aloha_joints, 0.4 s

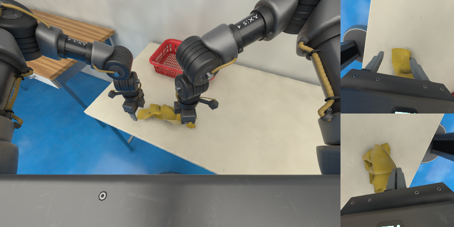R joints 109 5 -112 124 -63 5 114, 380 -58 922, 0 0 -100, -100 -6 0, 2. L joints 100 20 -121 111 -61 0 72, 470 161 846, 0 0 -100, 96 -27 0, 72. Torso joints 711. Base. Head 0 58. Camera 119 1 1392, 53 0 -85, 0 -100 0
[1.747, 0.342, -2.112, 1.929, -1.065, -0.008, 1.262, 0.65, 1.902, 0.088, -1.948, 2.169, -1.102, 0.088, 1.983, 0.02, 0.711, 0.000, 0.000, 0.000, 0.001, 1.012]

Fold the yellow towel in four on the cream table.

[1.750, 0.353, -2.089, 1.939, -1.090, -0.003, 1.520, 0.65, 1.903, 0.088, -1.947, 2.170, -1.102, 0.090, 1.984, 0.02, 0.711, 0.000, 0.000, -0.001, 0.000, 1.011]
